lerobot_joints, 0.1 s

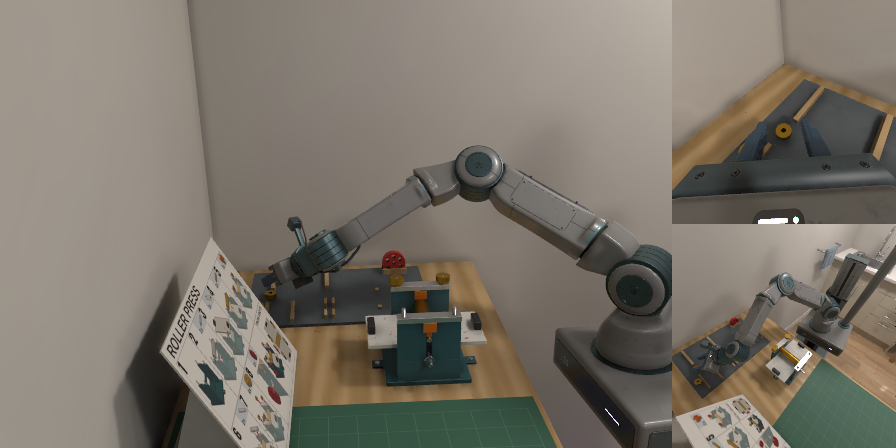R joints 45 60 49 77 68 -57 101, 753 -343 71, 47 -70 -54, -83 -56 1, 46. Torso joints 401. Base. Camera 790 1139 753, -11 -93 -35, -99 14 -4
{"j1.pos": 44.8, "j2.pos": 59.8, "j3.pos": 49.4, "j4.pos": 76.8, "j5.pos": 67.5, "j6.pos": -57.4, "j7.pos": 101.0, "grip.pos": 42, "t1.pos": 400.6, "forward.pos": 0.0, "left.pos": 0.0, "turn_left.pos": 0.0}

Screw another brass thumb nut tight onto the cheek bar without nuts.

{"j1.pos": 44.1, "j2.pos": 62.3, "j3.pos": 48.8, "j4.pos": 74.5, "j5.pos": 66.1, "j6.pos": -56.8, "j7.pos": 101.8, "grip.pos": 42, "t1.pos": 400.5, "forward.pos": 0.0, "left.pos": 0.0, "turn_left.pos": 0.0}
